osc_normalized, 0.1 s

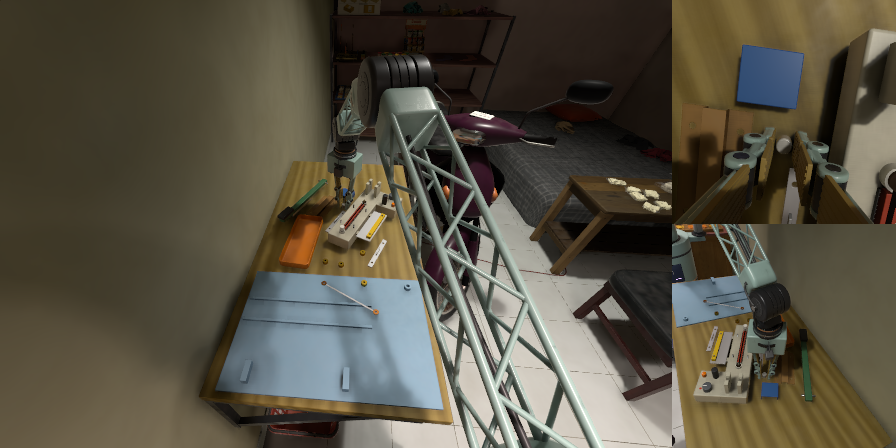R 1005 263 24, 0 0 -100, -42 -91 0, 23. Camera 63 217 760, 73 6 -68, 9 -100 0

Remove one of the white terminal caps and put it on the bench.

[0.000, 0.000, 0.000, 0.000, 0.000, 0.000, 0.68]
